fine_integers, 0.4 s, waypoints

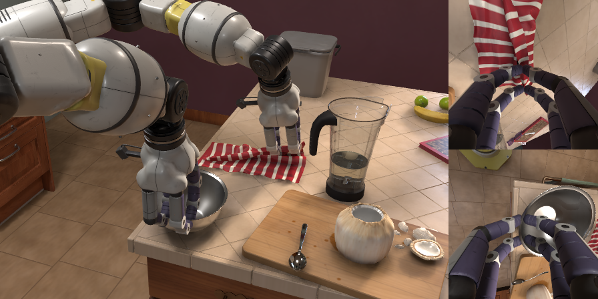R 642 25 78, 5 20 -98, 26 94 21, 0, tips 30 -11 231, 29 13 232, -29 15 233, -29 -8 231. L 939 415 71, 22 37 -90, 12 91 40, 0, tips 30 8 235, 29 -12 236, -29 -9 235, -29 15 235. Camera 722 -990 816, 2 88 -48, 100 -1 2
64198,2512,7832,4109,30694,3278,0,2988,-1063,23141,2948,1318,23227,-2948,1479,23265,-2948,-780,23090,93924,41464,7068,2341,28784,5880,0,2963,751,23545,2948,-1238,23560,-2948,-888,23549,-2948,1457,23534

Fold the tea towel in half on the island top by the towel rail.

64215,2548,7666,4107,30697,3239,0,2884,1138,21943,3148,-2080,21328,-2748,-2514,20867,-2748,1524,22174,94081,37578,6479,4047,26648,8183,0,2963,-461,23002,2948,412,22818,-2948,729,22846,-2948,-194,22846
